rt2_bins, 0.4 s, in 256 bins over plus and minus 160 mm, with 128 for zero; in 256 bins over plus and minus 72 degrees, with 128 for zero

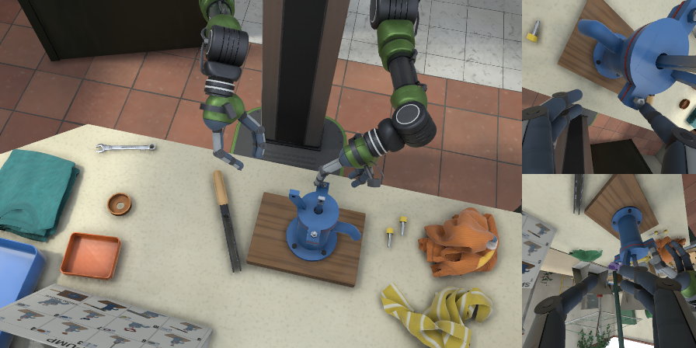R 517 -53 325, 48 53 -71, -74 67 0, 30, tips 0 -24 146, 12 23 147, -12 23 146. L 471 155 204, 13 -28 -95, 39 -87 31, 79, tips 0 51 146, 12 -45 147, -12 -45 147. Camera 1038 64 1277, -45 -8 -89, -18 98 1

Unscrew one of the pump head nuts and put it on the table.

0 128 129 128 128 128 128 194 128 128 128 128 128 128 128 128 128 133 129 128 128 128 128 102 128 126 128 128 128 128 128 128 128
